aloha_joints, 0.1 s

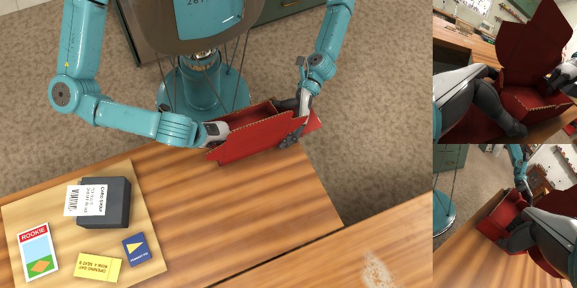R joints 52 36 -50 102 77 -77 -41, 453 -118 38, 1 -5 -100, 2 100 -5, 0, tips 16 38 123, 16 56 123, 6 45 64. L joints 22 41 -45 103 87 -14 24, 459 60 22, -4 -93 -37, -100 5 -3, 96, tips 16 24 116, 22 -117 119, 5 -109 125. Torso joints 269. Base. Camera 784 -237 930, -34 13 -93, 37 93 -1
[0.382, 0.719, -0.794, 1.800, 1.512, -0.241, 0.416, 1.00, 0.016, 0.024, 0.116, 0.022, -0.117, 0.119, 0.005, -0.109, 0.125, 0.905, 0.633, -0.870, 1.780, 1.340, -1.340, -0.712, 0.00, 0.016, 0.038, 0.123, 0.016, 0.056, 0.123, 0.006, 0.045, 0.064, 0.269, 0.000, 0.000, 0.000]

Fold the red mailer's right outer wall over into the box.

[0.383, 0.716, -0.794, 1.796, 1.514, -0.240, 0.413, 1.00, 0.013, 0.022, 0.117, 0.021, -0.107, 0.124, 0.004, -0.106, 0.125, 0.893, 0.630, -0.871, 1.768, 1.339, -1.325, -0.728, 0.00, 0.018, 0.055, 0.116, 0.018, 0.046, 0.119, 0.006, 0.045, 0.063, 0.268, 0.000, 0.000, 0.000]
